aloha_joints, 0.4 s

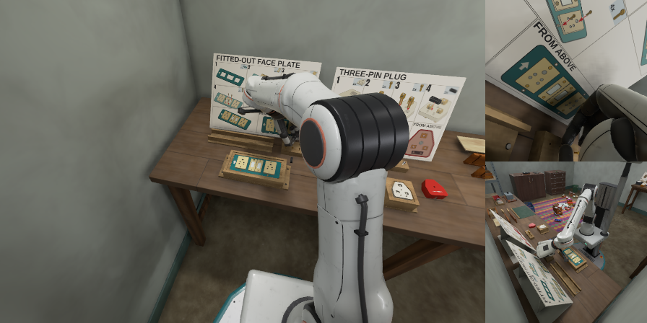R joints -24 27 91 -70 79 38, 649 87 29, -26 -43 -87, 90 -43 -6, 0, tips 24 55 155, 26 75 157, 9 62 101, -14 57 90, -30 56 81. Torso joints 342. Base. Camera 18 172 606, 65 13 -75, 20 -98 0
[-0.421, 0.466, 1.585, -1.229, 1.377, 0.662, 0.00, 0.024, 0.055, 0.155, 0.026, 0.075, 0.157, 0.009, 0.062, 0.101, -0.014, 0.057, 0.090, -0.030, 0.056, 0.081, 0.342, 0.000, 0.000, 0.000]

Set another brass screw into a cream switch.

[-0.421, 0.460, 1.580, -1.229, 1.385, 0.650, 0.00, 0.024, 0.057, 0.154, 0.026, 0.074, 0.156, 0.009, 0.062, 0.099, -0.014, 0.057, 0.089, -0.029, 0.057, 0.080, 0.342, 0.000, 0.000, 0.000]
